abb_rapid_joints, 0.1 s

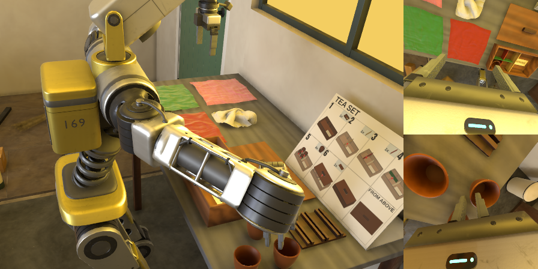R joints 93 65 -124 120 -118 65 18, 368 -312 61, 13 -14 -98, 69 -70 19, 22. L joints -26 129 31 98 124 -84 25, 418 338 352, 0 0 -100, 0 -100 0, 110. Torso joints 436. Base. Camera -100 -850 803, 34 77 -53, 93 -37 7
T_ROB_R: MoveAbsJ [93.0,65.4,-124.4,119.6,-117.5,65.3,18.2], vmax, fine, tool0;
T_ROB_R: g_MoveTo 22.0;
T_ROB_L: MoveAbsJ [-26.0,129.0,30.9,98.0,124.0,-84.4,25.5], vmax, fine, tool0;
T_ROB_L: g_MoveTo 110.0;
Set_torso [435.6];
Set_base [0.0,0.0,0.0];

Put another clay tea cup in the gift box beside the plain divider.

T_ROB_R: MoveAbsJ [91.2,65.8,-122.5,119.3,-118.1,65.6,17.9], vmax, fine, tool0;
T_ROB_L: MoveAbsJ [-25.9,129.1,31.0,97.7,124.2,-84.7,25.4], vmax, fine, tool0;
Set_torso [433.3];
